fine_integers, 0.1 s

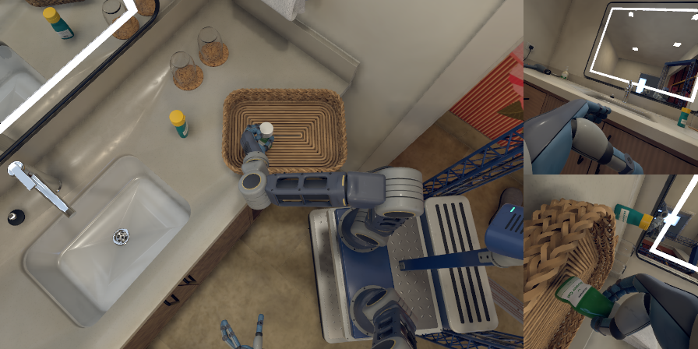R 525 -385 970, -61 -61 -50, 71 -71 0, 29, tips 13 16 104, 20 59 106, 6 58 106, -8 36 47. L 624 109 878, 12 -97 -22, -96 -5 -27, 81, tips 13 10 103, 18 -89 104, 3 -89 105, -11 -90 102. Camera 567 10 1934, -2 -28 -96, -100 9 0
52529,-38482,96969,22458,9290,-12977,2924,1272,1637,10431,2034,5878,10559,602,5765,10584,-839,3631,4702,62360,10861,87825,13149,-15504,13512,8060,1259,1026,10333,1776,-8897,10428,332,-8946,10526,-1057,-9014,10208

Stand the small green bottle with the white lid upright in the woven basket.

52526,-38472,95570,22463,9289,-12979,1384,1343,3337,10038,1931,4973,10336,544,5009,10335,-837,3633,4695,62366,10857,87823,13150,-15518,13515,8060,1259,1026,10333,1776,-8897,10428,332,-8946,10526,-1057,-9014,10208
